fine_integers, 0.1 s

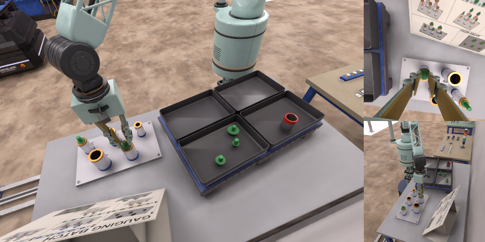R -779 -496 142, 0 0 -100, -100 0 0, 28. Base. Camera -647 -920 666, 16 62 -77, 94 -32 -7
-77909,-49573,14163,22240,-22179,-49,2794,0,0,0

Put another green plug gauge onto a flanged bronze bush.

-77599,-49758,17363,22240,-22179,-49,3398,-10,-1,0
